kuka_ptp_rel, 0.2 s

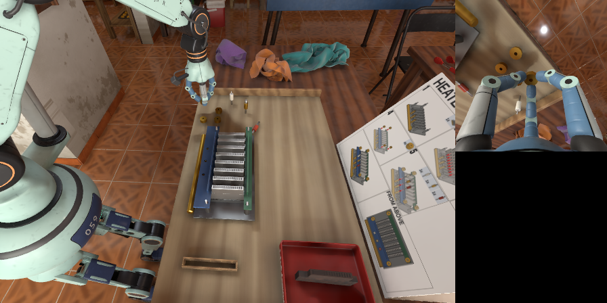R joints -46 28 92 -9 53 -55, 354 383 80, 1 0 -100, -29 96 0, 19, tips 0 -18 146, 16 9 146, -14 8 146. Torso joints 217. Base. Camera 488 -250 566, -6 63 -77, 100 5 -3

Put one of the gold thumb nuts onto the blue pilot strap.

PTP_REL {A1 1.68, A2 -3.56, A3 0.23, A4 0.34, A5 3.21, A6 -23.64}
GRIP(4.1)
